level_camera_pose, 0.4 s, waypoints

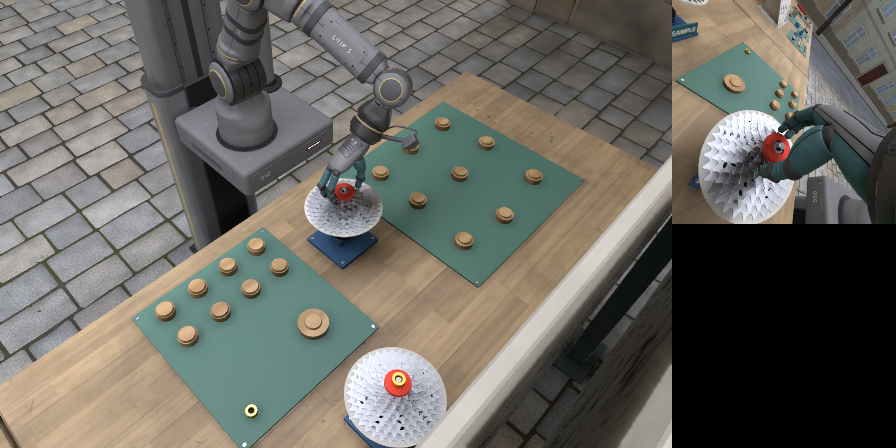R 22 735 707, 1 100 0, -85 1 -53, 50, tips 13 8 105, 20 71 106, 5 70 105. Base. Camera 892, 1 77 64, 100 -1 0
R506684427501600500415501447050t500500500i500500500m500500500 B500500500

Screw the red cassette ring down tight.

R505684427500600500503500400050
